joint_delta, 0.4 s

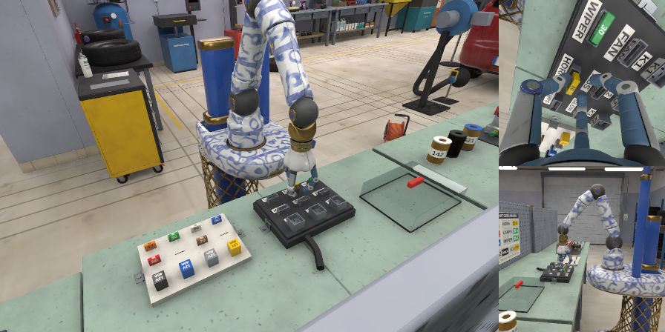R joints -6 16 -7 129 3 36 -3, 397 1 923, -1 0 -100, 100 0 -1, 32, tips 0 -27 147, 20 12 147, -19 11 146. Torso joints 541. Base. Camera 916 -417 1450, -74 37 -56, 47 88 -4

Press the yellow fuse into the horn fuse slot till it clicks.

R499490500513499491501494t500510498i500500500m500500500 B500500500
